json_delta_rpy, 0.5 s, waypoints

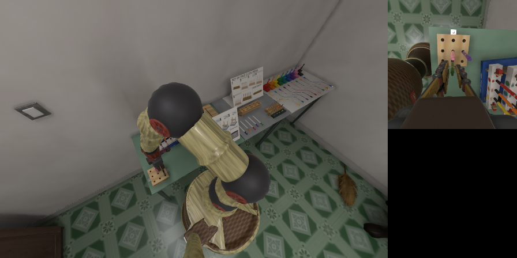R 392 168 135, 1 3 -100, 100 0 1, 20. Camera 34 152 969, 47 -33 -82, -58 -82 0

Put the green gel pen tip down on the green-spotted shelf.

{"arm": {"position": {"x": 0.3, "y": 0.1, "z": 0.0}, "rotation": {"roll": -0.7, "pitch": 0.3, "yaw": 0.1}, "grip": 0.07}}
